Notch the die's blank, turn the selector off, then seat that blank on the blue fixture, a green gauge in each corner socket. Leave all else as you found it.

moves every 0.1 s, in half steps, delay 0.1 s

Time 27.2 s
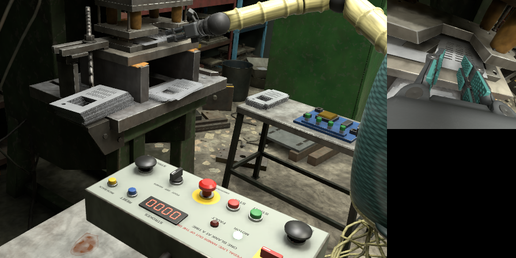C524 R489583658424535555558500581037e649532635

R469502520
R480500512
R486500511
R486500509
R490502506
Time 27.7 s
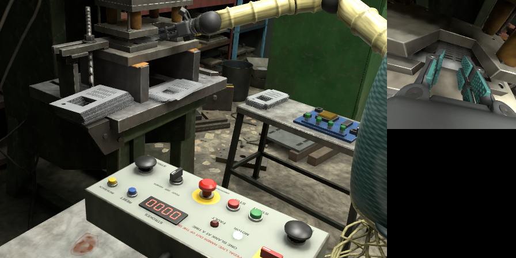C524 R481583663424535554558500582037e642533633

hold
hold
hold
hold
hold
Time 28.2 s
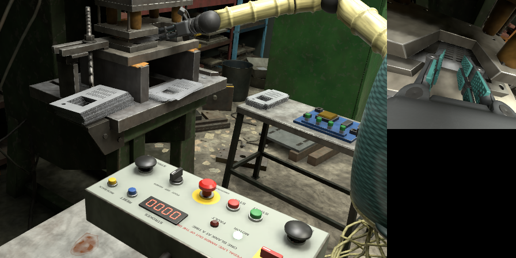C524 R481583663424535554558500582037e641533633

hold
hold
hold
hold
hold
